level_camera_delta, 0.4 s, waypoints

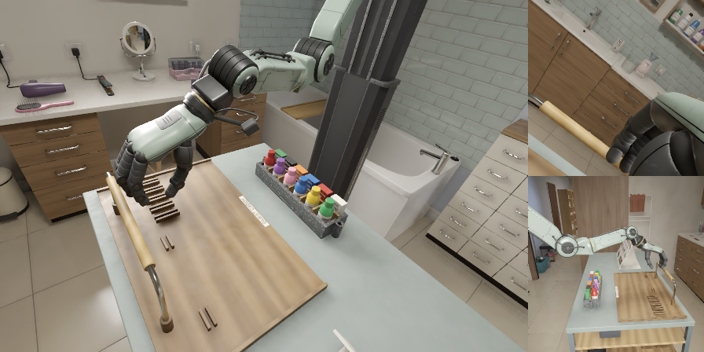R -160 348 373, -17 98 -9, -79 -19 -59, 32, tips 20 31 148, 27 82 150, 5 82 150, -16 83 146. Base. Camera 527, 7 61 79, 99 -12 0

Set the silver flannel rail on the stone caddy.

R462503459496499501503t500499500i500500500m500500500r500501500 B500500500
